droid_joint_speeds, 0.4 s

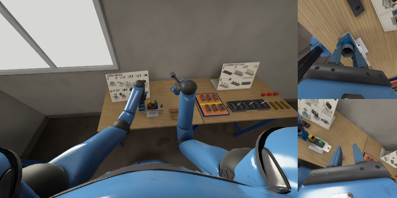R joints 0 16 131 0 -102 135, 578 -217 388, 71 -1 -71, 49 -71 50, 35. L joints -20 36 66 0 -101 -116, 607 28 169, 0 0 -100, 70 -71 0, 37. Torso joints 836. Base. Camera 103 -5 893, 60 -4 -80, -7 -100 0

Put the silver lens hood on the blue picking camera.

[0.00, 0.00, 0.00, 0.00, 0.00, 0.00, 0.63, 0.00, 0.00, 0.01, 0.01, 0.01, -2.01, 0.50, 0.000, 0.000, 0.000, 0.000]
